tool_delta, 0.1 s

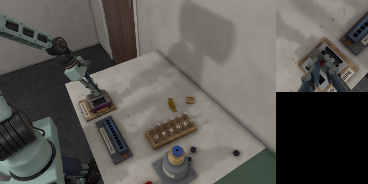R -250 664 678, 39 92 -1, -4 0 -100, 12. Base. Camera 779, -4 71 70, 100 6 0

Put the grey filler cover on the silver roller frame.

R493491498501501500488 B500500500
